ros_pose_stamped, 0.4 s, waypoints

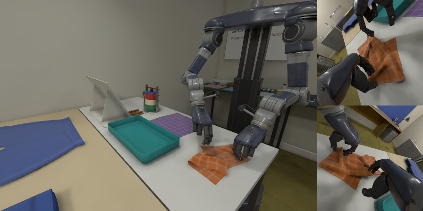R 540 -3 67, 0 0 -100, 69 73 0, 58, tips 15 10 124, 24 83 125, 6 83 125, -10 40 66, -21 39 59. L 489 141 14, 0 0 -100, -94 34 0, 20, tips 15 -16 124, 23 -53 125, 7 -50 125, -10 -40 66, -21 -39 60. Base. Camera 1085 233 399, -70 -64 -32, -68 74 0
right_pose: {position: {x: 0.5399, y: -0.0028, z: 0.0673}, orientation: {x: -0.370, y: -0.929, z: 0.001, w: 0.001}}
right_gripper: {position: 0.0577}
right_thumb: {thumb_x: 0.0151, thumb_y: 0.0104, thumb_z: 0.1243}
right_index: {index_x: 0.0236, index_y: 0.0828, index_z: 0.1250}
right_middle: {middle_x: 0.0062, middle_y: 0.0835, middle_z: 0.1250}
right_ring: {ring_x: -0.0099, ring_y: 0.0401, ring_z: 0.0660}
right_little: {little_x: -0.0215, little_y: 0.0394, little_z: 0.0592}
left_pose: {position: {x: 0.4890, y: 0.1409, z: 0.0143}, orientation: {x: -0.573, y: 0.820, z: -0.001, w: 0.001}}
left_gripper: {position: 0.0203}
left_thumb: {thumb_x: 0.0145, thumb_y: -0.0163, thumb_z: 0.1242}
left_index: {index_x: 0.0233, index_y: -0.0529, index_z: 0.1247}
left_middle: {middle_x: 0.0067, middle_y: -0.0505, middle_z: 0.1246}
left_ring: {ring_x: -0.0095, ring_y: -0.0404, ring_z: 0.0658}
left_little: {little_x: -0.0215, little_y: -0.0391, little_z: 0.0595}
base: {forward: 0.0000, left: 0.0000, turn_left: 0.000}

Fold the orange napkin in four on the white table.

right_pose: {position: {x: 0.5403, y: -0.0026, z: 0.0672}, orientation: {x: -0.365, y: -0.931, z: 0.002, w: 0.002}}
right_gripper: {position: 0.0574}
right_thumb: {thumb_x: 0.0152, thumb_y: 0.0104, thumb_z: 0.1243}
right_index: {index_x: 0.0236, index_y: 0.0830, index_z: 0.1250}
right_middle: {middle_x: 0.0061, middle_y: 0.0838, middle_z: 0.1250}
right_ring: {ring_x: -0.0100, ring_y: 0.0404, ring_z: 0.0650}
right_little: {little_x: -0.0209, little_y: 0.0396, little_z: 0.0591}
left_pose: {position: {x: 0.4885, y: 0.1406, z: 0.0099}, orientation: {x: -0.569, y: 0.822, z: -0.001, w: 0.000}}
left_gripper: {position: 0.0147}
left_thumb: {thumb_x: 0.0145, thumb_y: -0.0172, thumb_z: 0.1243}
left_index: {index_x: 0.0242, index_y: -0.0465, index_z: 0.1242}
left_middle: {middle_x: 0.0067, middle_y: -0.0465, middle_z: 0.1256}
left_ring: {ring_x: -0.0096, ring_y: -0.0396, ring_z: 0.0650}
left_little: {little_x: -0.0213, little_y: -0.0391, little_z: 0.0595}
